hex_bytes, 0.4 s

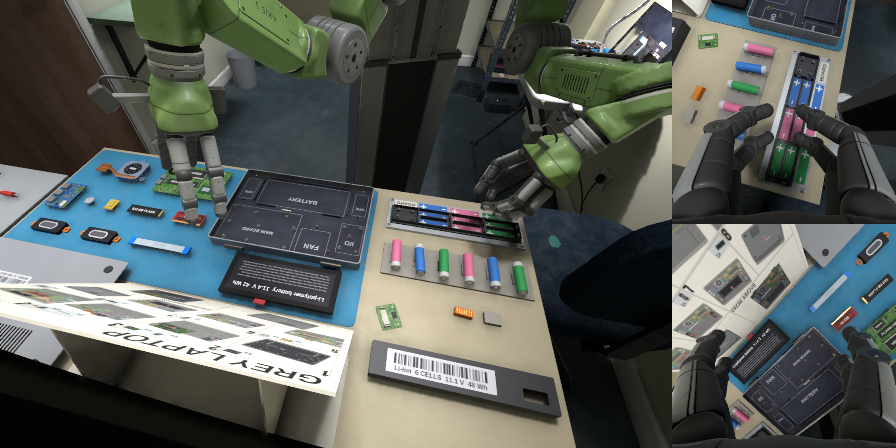R -209 310 337, -17 96 -21, -55 9 83, 126, tips 18 -74 147, 18 74 147, -18 74 147, -18 -74 147. L 292 414 409, -57 82 -1, -2 -1 100, 24, tips 18 20 147, 18 -20 147, -18 -20 147, -18 20 147. Base. Camera 1337, 0 76 64, 100 -1 0

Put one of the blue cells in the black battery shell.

80080080080080080000080080080080080080080080080080080080079B60C89AB5D7F2327CEB800800800800800800800800800800800800800800800
